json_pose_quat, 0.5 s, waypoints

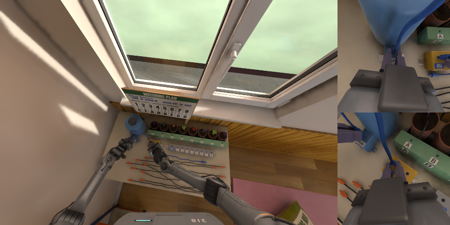R 361 140 76, 55 40 -73, 58 -81 0, 15. L 405 305 71, 65 -22 -73, -33 -95 0, 15. Base. Head 0 66. Camera 219 0 1020, 41 0 -91, 0 -100 0
{"right": {"position": [0.361, 0.140, 0.076], "rotation": [0.114, -0.886, -0.285, -0.348], "gripper": 0.015}, "left": {"position": [0.405, 0.305, 0.071], "rotation": [0.061, 0.917, -0.154, 0.362], "gripper": 0.015}, "base": [0.000, 0.000, 0.000], "head": [0.000, 1.154]}

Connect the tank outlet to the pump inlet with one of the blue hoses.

{"right": {"position": [0.359, 0.137, 0.066], "rotation": [0.108, -0.890, -0.288, -0.338], "gripper": 0.001}, "left": {"position": [0.402, 0.304, 0.062], "rotation": [0.062, 0.918, -0.154, 0.361], "gripper": 0.000}}
